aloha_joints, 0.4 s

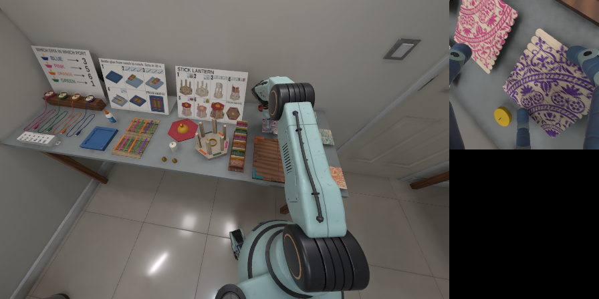R joints 12 61 59 -35 65 -60, 570 -265 52, -22 -50 -84, 33 77 -55, 117, tips 0 -73 147, 56 30 148, -56 30 148. Torso joints 287. Base. Camera 40 193 725, 53 -13 -84, -24 -97 0
[0.210, 1.065, 1.025, -0.604, 1.134, -1.055, 0.82, 0.000, -0.073, 0.147, 0.056, 0.030, 0.148, -0.056, 0.030, 0.148, 0.287, 0.000, 0.000, 0.000]

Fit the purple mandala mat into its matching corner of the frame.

[0.230, 0.956, 1.164, -0.594, 1.049, -1.162, 0.72, 0.000, -0.073, 0.146, 0.043, 0.027, 0.149, -0.043, 0.027, 0.149, 0.287, 0.000, 0.000, 0.000]
